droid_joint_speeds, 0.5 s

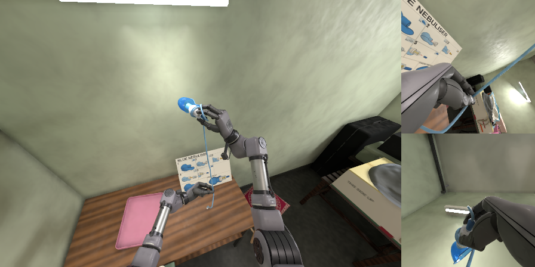R joints 56 -7 60 121 -57 -91, 697 57 744, 39 92 10, -13 -5 99, 26, tips 15 25 125, 22 65 125, 5 68 126, -12 43 56, -28 40 51. L joints 29 -3 54 88 -57 8, 615 -13 318, -8 -99 11, -97 11 24, 0, tips 15 -37 126, 21 -54 126, 5 -50 127, -12 -43 56, -28 -40 51. Torso joints 704. Base. Head 6 40. Camera 245 9 1028, 76 8 -64, 10 -99 0

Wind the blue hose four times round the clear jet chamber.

[0.00, 0.00, 0.00, 0.00, 0.00, 0.00, 0.88, 0.000, 0.000, 0.000, 0.000, 0.000, 0.000, 0.000, 0.000, 0.000, 0.000, 0.000, 0.000, 0.000, 0.000, 0.000, 0.00, 0.00, 0.00, 0.00, 0.00, 0.00, 1.00, 0.000, 0.000, 0.000, 0.000, 0.000, 0.000, 0.000, 0.000, 0.000, 0.000, 0.000, 0.000, 0.000, 0.000, 0.000, 0.000, 0.000, 0.000, 0.000, 0.00, 0.00]
